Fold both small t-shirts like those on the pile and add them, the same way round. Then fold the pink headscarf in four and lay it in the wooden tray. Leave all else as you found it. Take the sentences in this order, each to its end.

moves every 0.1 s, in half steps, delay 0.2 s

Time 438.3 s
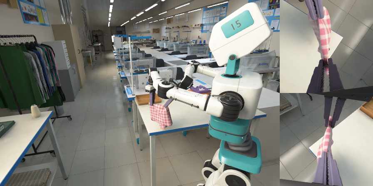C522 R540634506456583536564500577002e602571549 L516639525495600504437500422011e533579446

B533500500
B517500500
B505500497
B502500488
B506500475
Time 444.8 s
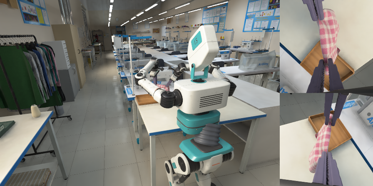C522 R560629605459578548545472585002e661586585 L534630619506596529455528415011e498588536

R477500538512474493500 L468498512512472493500
R477500542515474495500 L467498517513476494500
R474498547518476498500 L466498523518478498500
R469498554520478499500 L464500526520478499500
R467498557522478500500 L463500531520478499500
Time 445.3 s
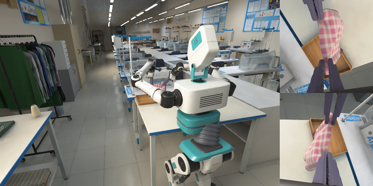C522 R554629616452575546521459589002e660589586 L524629623503591541479541411011e491590531

R465500561522478500500 L462500535521480497500
R464500562523478498500 L463500538523480498500
R464500562523478498500 L464500541522478500500
R466500562522480500500 L468500541520478499500
R472500561519482500500 L472502542520480499500
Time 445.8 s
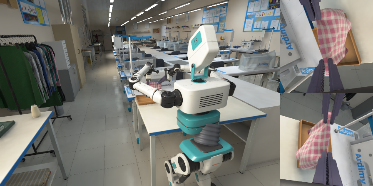C522 R544629633443566549502442581002e656593587 L514629632494581558497558419011e486593528

R474500557519482500500 L476502544520484499500
R477502557519488500500 L479500546519488500500
R480502559519494503500 L483502548518492502500
R483504558518496502500 L483504551517496504500
R481504557517496504500 L482506553517496504500
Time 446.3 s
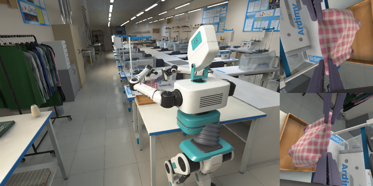C522 R537629648436558550491429570002e650598587 L507630643485571569509571430011e487596529

R483504556517496504500 L483506551518496502500
R485506552517496504500 L486506551518496502500
R486506546517496504500 L486506546517496504500
R490508541517498504500 L490506541517496504500
R492506538513498502500 L490506537513498502500
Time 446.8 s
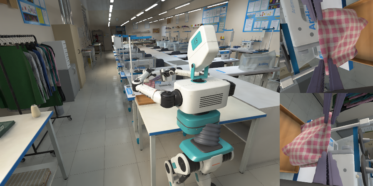C522 R532630663432548556490419558002e642603586 L503631657480559579510581442011e491601534

R492508533509500501500 L494510532509498501500
R495510530506500502500 L494510527508500503500
R494510527508500503500 L495510526508500503500
R495512523509500501500 L495512523507500500500
R497512519507502500500 L497512519506500502500
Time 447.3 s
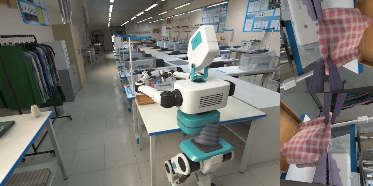C522 R530633673431541559491413549002e634607585 L501634667478549584509587452011e497605538

R498506511 L496506509
hold
L500500500
hold
hold
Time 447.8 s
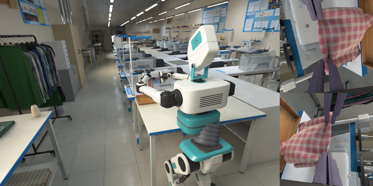C522 R529635677431538561491411545002e630610583 L500636671477545586508589455011e499607540

hold
hold
hold
hold
hold
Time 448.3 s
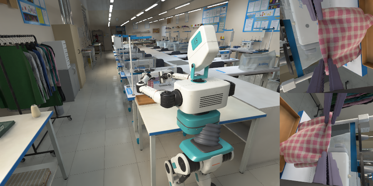C522 R529635677431538561491411545002e630610583 L500636671477546586508589455011e499607540

hold
hold
hold
hold
R501474496496500499500 L502474494497500498500
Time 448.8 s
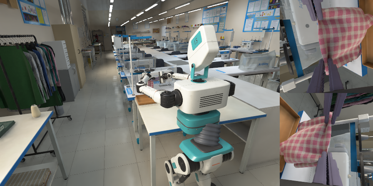C522 R529635677431538561491411545002e630610583 L500636671477546586508589455011e499607540

R502448489492500497500 L502448487492500497500
R504440479492500497500 L503440481489500498500
R505450474489500498500 L505450474489500498500
R507462471487500498500 L507464471489502498500
R507470464487502498500 L506472466485502497500
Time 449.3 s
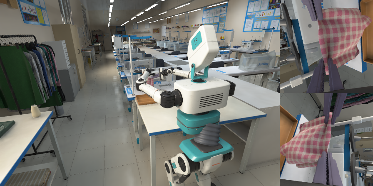C522 R529626674431541560491413549002e631604584 L500627669478550584510587451011e499602539

R511476454485504497500 L511476454482502498500
R514480442481504497500 L514480442481504497500
R516484432479504496500 L514484435479506496500
R515488426478504497500 L515488431479506496500
R518492426478504497500e533470500 L516492432478504497500
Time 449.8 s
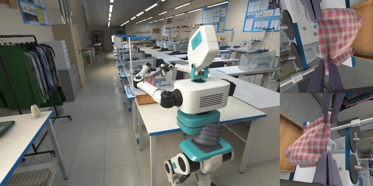C522 R532618663434551555490421561002e639596585 L503619657481561576510579439011e495594535

R518494426478504497500e530470498 L516496436478504497500
R515498431478508497500 L515498445479510498500
R511502436478514500500 L512500453478516500500
R510504437479520503500 L512502460477520502500
R512502438479522503500 L513502463479522503500
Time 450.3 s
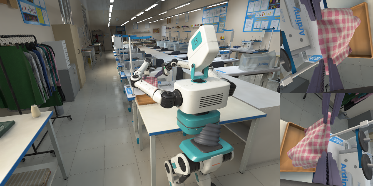C522 R537616641439563547494437577002e648588585 L508617638488577563506564423011e489590530

R511502440479522503500 L513504463481524504500
R507502438479524503500 L510502466481524504500
R506502440479524503500 L511502469479524503500
R505502441481524504500 L514502468479524503500
R505502441481524504500 L513502470481522504500
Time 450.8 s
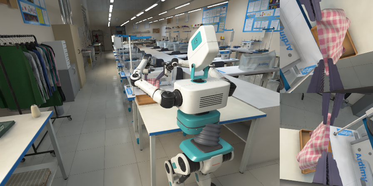C522 R540616626446570547512451586002e650583584 L510617629497587550488549414011e490587529

R504502443479522503500 L510502471480522506500
R504502447479522503500 L510502473480524506500
R502502449481524504500 L512502474481524504500
R500502452480524506500e485482490 L510502473481524504500
R500502457481524507500 L508502474481524507500
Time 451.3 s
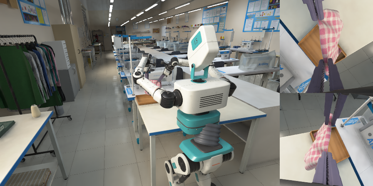C522 R542617609454577544536470589002e647579582 L514618620503595530464529411011e494584533

R499502458485524509500 L508502477485524509500
R498500460487524513500 L508502481487524513500
R496502462487524513500 L508504481488524514500
R495504463488526514500 L509504479490524515500
R493506464488526514500 L508506481490524515500
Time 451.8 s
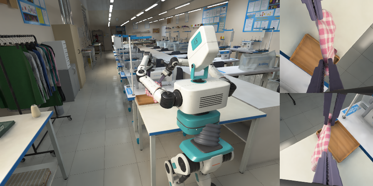C522 R541617597457580542557488581002e644575580 L516618614500599515443512419011e501582536

R491506466488524514500 L509506482488526514500e517486504
R491508466488524514500 L513508484488526514500e518480502
R491508466488526514500 L513508484488524514500e516480501
R489508469488526514500 L511510483488524514500e516482501
R488510471488526514500 L512510486488526514500e519482500
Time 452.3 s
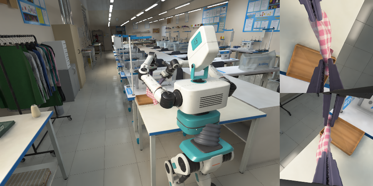C522 R540619588457579544574503567002e640574579 L519620609490599507426497433011e505579537

R488512471488526514500 L512510489488526514500e521484502
R487512472490524515500 L512508489488524514500e519490503
R486512474490524515500 L512510489488524514500e521490504
R485512476488526514500 L513512492488526514500e521488502
R485512478488526514500 L513512492490526515500e519490503
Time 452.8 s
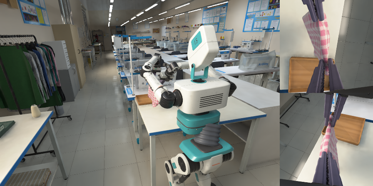C522 R536622579458578546587522544002e634574578 L522623605476597499413478456011e510574538

R486512481488524514500 L512512493491522513500e519492503
R491508489 L507506497493514507500e515494503
R495502497498504503500
L500500500
hold
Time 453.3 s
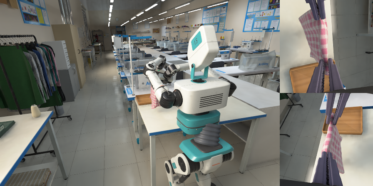C522 R533625575458578547591534525002e628575576 L525626604465594497409466476011e515572539

R502500501
hold
hold
hold
hold
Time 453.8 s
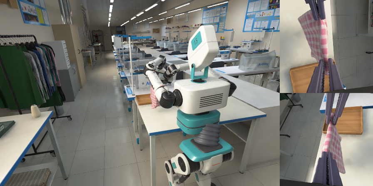C522 R533625575458577547591534524002e628575576 L525626604466594497409466476011e515572539

hold
hold
hold
hold
hold
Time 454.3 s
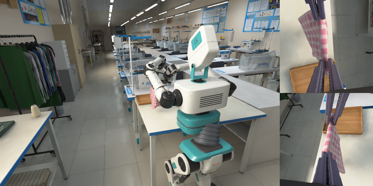C522 R533625575458577547591534524002e628575576 L525626604466594497409466476011e515572539

hold
hold
hold
hold
R500522500499500502500 L502522501501500503500
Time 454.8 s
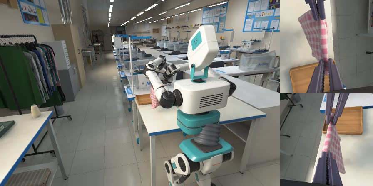C522 R533625575458577547591534524002e628575576 L525626604466594497409466476011e515572539

R501544498498502503500 L503544499499502504500
R503550499499502504500 L503550499499502504500
R506544499499502504500 L506546499499502504500
R507540497499502504500 L508542498499502504500
R510538499498500503500 L513538502
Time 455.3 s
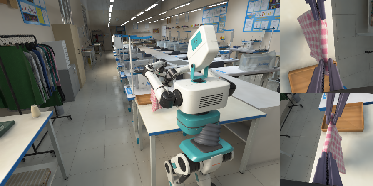C522 R533632575457577547590536523002e629579578 L526633604463593497410464476011e514574540

R516536501 L518534502
R525532502 L524532504
R529528503 L529530503
R533528505 L534528503
R534530506 L534528506
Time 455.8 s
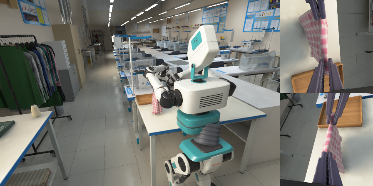C522 R538643575455576547589539523002e632584581 L531644604461592497410462477011e516579542

R534530506499502497500 L533530508
R534532506501502496500e520504506 L533530508502500497500
R534532506502500494500 L534532506
R535530509 L534532506501500496500
R536532507501500496500 L536532507501500496500
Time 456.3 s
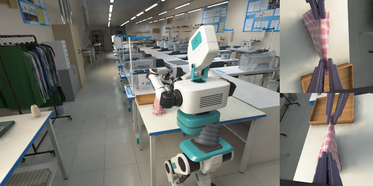C522 R547652576457577548590537522002e639587583 L540653606462593498410463477011e522583546

R536532507501500496500 L536532507502500494500
R534532506501500496500 L536532507502502494500
R535532509501500496500 L535532509
R533532508502502494500 L535532509502500497500
R533532508502502494500 L532532506502500494500
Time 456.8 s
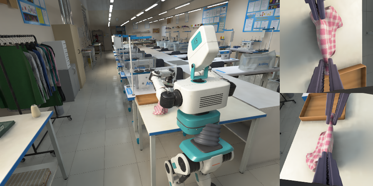C522 R557660578460578548592533523002e645591585 L550662608466594498408467477011e527589548

R532532506502500494500e515506503 L530530505502500494500
R532532506502500494500e513506502 L532532506502500494500
R530530505502500494500e517508504 L532532506502500494500
R530532505502500494500e517512504 L531532508503500492500
R530532505502500494500e511512502 L532530506503500492500
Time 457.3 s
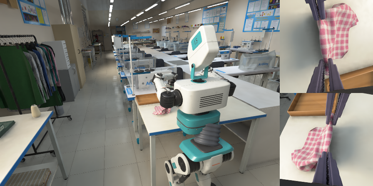C522 R565668580464579549593528523002e650594586 L558669609470595499407471477011e533595550

R530532505502500494500 L530530505502500494500
R529530507502500494500 L527530506502500494500
R529532507500500493500 L527532506502500494500
R526528505500500493500 L526528505502500494500
R515516503 L517518504
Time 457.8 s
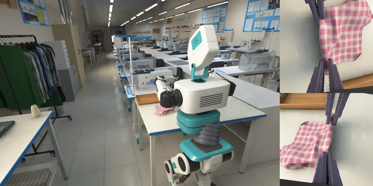C522 R573677582468580551594523524002e654598587 L566678611476597500406477476011e538600551

R506506502501502498500 L506506502501500498500
L500500500
hold
hold
hold
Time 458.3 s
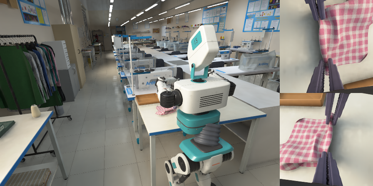C522 R577681583471581551595519523002e655600587 L570682612479598501405480476011e540603551

R503498499500498500510 L502498501500500500510
R504498501500498500520 L506498502500500500515
hold
R502498501500502500527 L503498499500500500507
R502492501 L500492500
R503482499500500500514 L500480500
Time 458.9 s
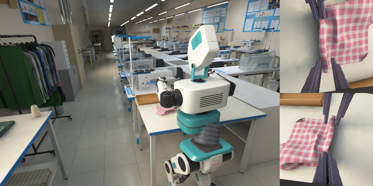C522 R578681583471581551595519524007e656599587 L571682612479598501405480476032e541603551

R502462501e508468496 L496458499
R500446500 L489440498
R498454499499502502500 L486450496501494498500
R498476499495506504500 L486472496501486496500
R497492501491510506500 L486490496497476493500
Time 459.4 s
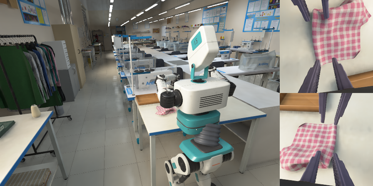C522 R578673583471581551595520524032e658593587 L569673612479598502405480476032e539598551

R496496502490512508500 L483496496498470492500
R495498504490512508500 L482498495499468490500
R492500504490512508500 L480498494499468490500
R489500505490512508500 L477500495499468490500
R488500507489512509500 L474500495499468490500
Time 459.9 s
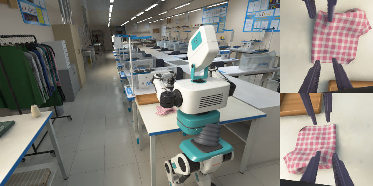C522 R577669583470583547595527512032e660593586 L565669610487599497413487453032e532596550

R487500508489512509500 L473500494498468492500
R486500510490510508500 L471500493498468492500
R483500511490510508500 L468498494499468490500
R481500511490512508500e497502501 L464498496499468490500e456494487
R480500513490512508500 L464500496499468490500
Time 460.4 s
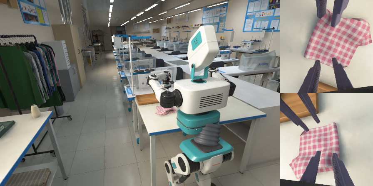C522 R574669585469585542594535498032e662596587 L557669609497600494431494428032e522597549

R480500513490512508500 L463498495499468490500
R477500513489512509500 L458500494499470490500
R475500517489512509500 L456500495499470490500
R473500518490512508500 L454500494498468492500
R472498517490512508500 L451498494498468492500
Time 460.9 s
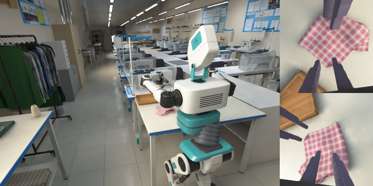C522 R567669589466587537589542483032e661598587 L546669607509599495455499411032e509596544

R471500519489512509500 L448498495499468490500
R470500521489512509500 L447500494499468490500
R467500521490512508500 L444500494499468490500
R466500523490512508500 L442498493499468490500
R465500525492512509500 L440498494499468490500
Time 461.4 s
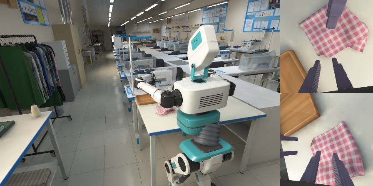C522 R559669595464588531583546468032e658601587 L532668606519598498485501401032e496597537

R465498525492512509500e481502500 L438500495498468492500
R464500526489512509500 L435500493498470492500e468500469
R464498526490510508500 L437498494499472490500
R477498516494506506500 L461498498499482494500
L488502497498494499500
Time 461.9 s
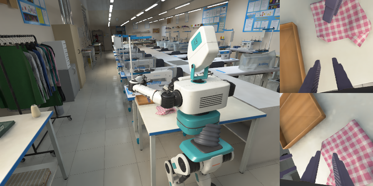C522 R549669602460588527575548454032e651603587 L515668604527596505515501401032e485599528

hold
hold
R497502501499500497500 L501500484506512506500
R496504502498500496500 L502502468509524511500
R494504501498500496500 L501500462511528512500
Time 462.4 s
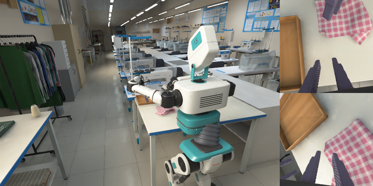C522 R547669603459588526573548452032e650604587 L512668603529596506521500402032e483599525

R495504504496500495500 L503500463511530512500
R497506505497500493500 L504500464511530512500
R495506504499498494500 L503500466511528512497
R493504503498498496500 L502500468510528514500
R495506504496500495500 L504500469508528513500
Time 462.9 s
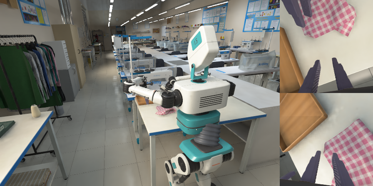C522 R546671604464590524576543451032e646604587 L513668593518598511491512401032e476597516

R495506504496500495500 L504500472509528511500
R496506502496500495497 L503502471511528512500
R495506504498500496500 L504502472510528514500
R493506503498500496500 L505500474508528513500
R493506503497500493500 L503498478509528511500
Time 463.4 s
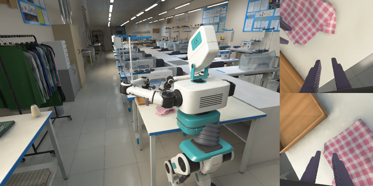C522 R545672605468593520578538450032e641604586 L514668585510598517463520409029e471596508

R495506504497500493500 L503500478511528512500
R495506504498498496500 L503500478508530513500
R495506504498498496500 L504500479507530512500e493494481
R492508504496500495500 L509502479506530513500e496492488
R492508504497500493500 L512502479504530512497
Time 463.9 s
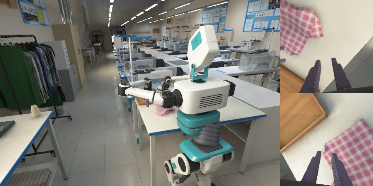C522 R543674605472594518580533450029e637605585 L514668579504597524440522423029e469596502

R493508503497500493500 L515504481502530511500
R492508504496500495500 L518506480504530512500
R492508504496500495500 L519506482504530512500
R492508504497500493497 L521506483502530511500
R491510503499498494500 L522508485504530512500
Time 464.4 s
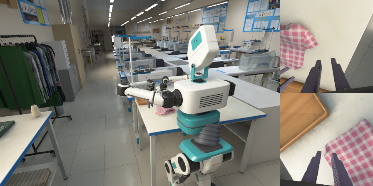C522 R541676607478596514582526449029e630606583 L519669573500596529416515448026e468595499

R492510504498498496500 L522508488504530512500
R495510504496500495500 L523508491503530514500
R494510501496500495500 L520506494503530514500
R496510502498500496500 L516506498502528511500e505490511
R498510503498500496500 L514506500502524508500
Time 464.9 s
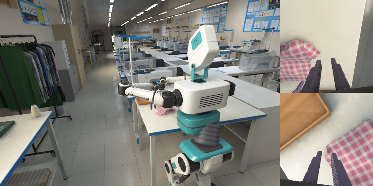C522 R539679608482598511584521449026e623607581 L524671570497595532404507472026e469595501

R498514503 L513506502502514504500
R497516501 L512508503502504501500
R497516501501500498500 L511508505
R499516502 L509506504
R499518502 L508506506
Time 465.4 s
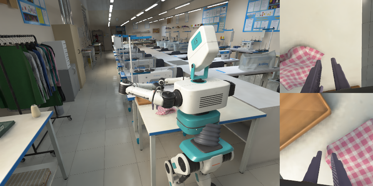C522 R538683608485598509584517449026e619609579 L528673570496594535401500489026e470594505

R499518502 L506508509
R500512500 L504504508
R500504500
hold
hold
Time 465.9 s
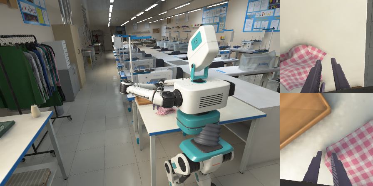C522 R538687608486599509584517449026e618612578 L530675572496594534401500488026e471595508

R500500500500500500495
hold
R500502500
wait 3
R500500500500500500495
hold
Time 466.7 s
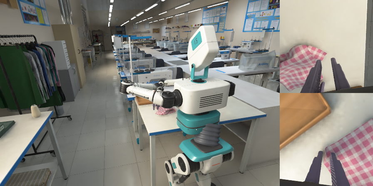C522 R538687608486599509584517449021e618612578 L530674572496594535401500488026e471595508

R499500502500500500495
hold
R500502500
hold
R500500500
hold
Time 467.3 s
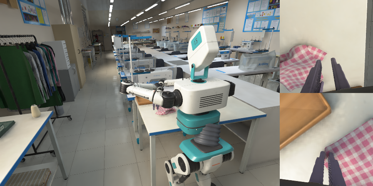C522 R538687608486599509584517449011e618612578 L530674572496594535401500488026e471595508

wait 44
R500500500500500500496
hold
R500500500500500500496
hold
R500502500500500500495
hold
hold
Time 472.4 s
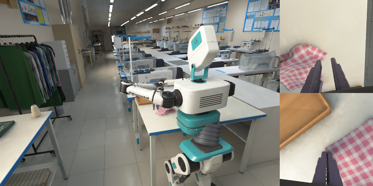C522 R538687608486599509584517449003e618612578 L530674572496594535401500488026e471595508

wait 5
R504492501
R512480500
R512474500
R512476500
R512478500
